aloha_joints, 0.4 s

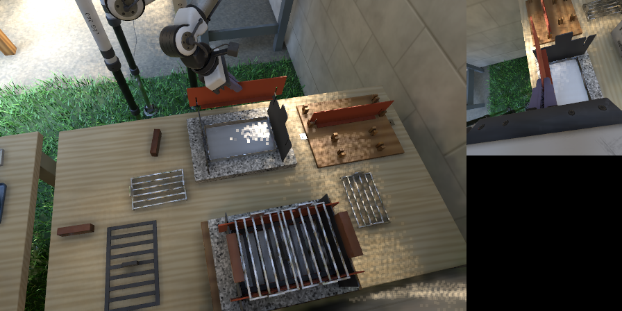R joints -96 112 84 136 100 103 -128, 539 274 204, 1 62 -79, 100 -1 0, 3. Torso joints 633. Base. Camera 1037 148 824, -42 11 -90, 19 98 3
[-1.676, 1.955, 1.460, 2.371, 1.742, 1.791, -2.241, 0.03, 0.633, 0.000, 0.000, 0.000]

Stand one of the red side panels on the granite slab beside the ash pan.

[-1.687, 1.943, 1.472, 2.361, 1.748, 1.781, -2.228, 0.00, 0.633, 0.000, 0.000, 0.000]
